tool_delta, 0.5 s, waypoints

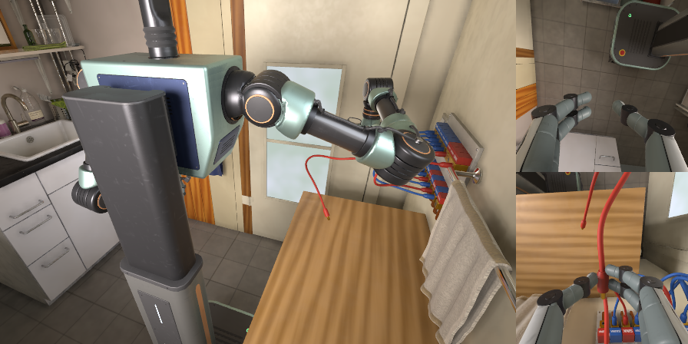R 363 426 812, 0 100 0, 35 0 94, 9, tips 0 -13 144, 12 12 146, -12 14 146. L -373 687 935, 0 100 0, -26 0 -97, 29, tips 0 24 146, 12 -23 147, -12 -23 146. Base. Camera 1523, -1 51 86, 100 2 0

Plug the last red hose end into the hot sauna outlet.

R478509488499500500491t500532479i500474486m500471485 L500500500500500500499t500500500i500500500m500500500 B500500500
